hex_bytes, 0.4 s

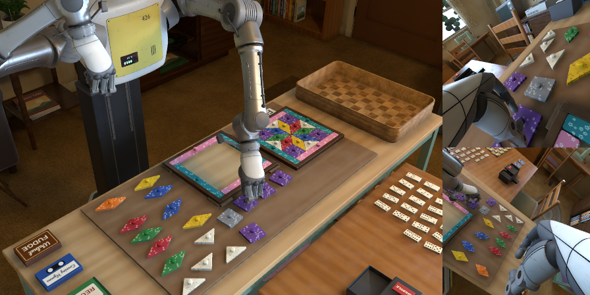R -318 640 1111, -27 93 26, 65 37 -66, 11, tips 17 31 122, 18 70 123, 7 47 80, -10 44 71. L 76 1056 1144, -7 100 -6, -26 4 97, 6, tips 17 -34 122, 19 -67 124, 7 -47 80, -11 -44 71. Base. Camera 1092, 0 60 80, 100 0 0

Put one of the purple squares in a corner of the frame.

8028007FF800800800E538008008008008008008008008008008008007F88058587F4802800FF58097C9801800849802800800800800800800800800800
